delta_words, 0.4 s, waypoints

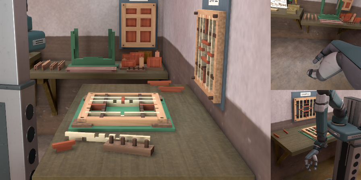R -645 341 1983, -52 84 16, 38 6 93, 12, tips 15 28 124, 15 66 125, 6 44 74. Base. Camera 413, 0 22 97, 100 -1 0

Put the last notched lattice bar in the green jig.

R right 1 tipaway 0 close 1t500500500i500500500m500500500 B503500478
